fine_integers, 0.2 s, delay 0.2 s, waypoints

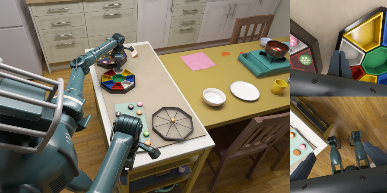R 352 21 254, 0 0 -100, 0 -100 0, 110. L 96 793 55, -2 0 -100, 23 -97 -1, 2. Base. Camera 438 -337 937, -10 71 -70, 98 18 5
35191,2127,25378,-31411,13,2,11000,9637,79325,5541,-31176,-3621,361,173,0,0,0

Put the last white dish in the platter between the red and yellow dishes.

35184,2117,25380,-31413,14,3,11000,9610,79298,5556,-31188,-3597,388,1973,4,-7,1
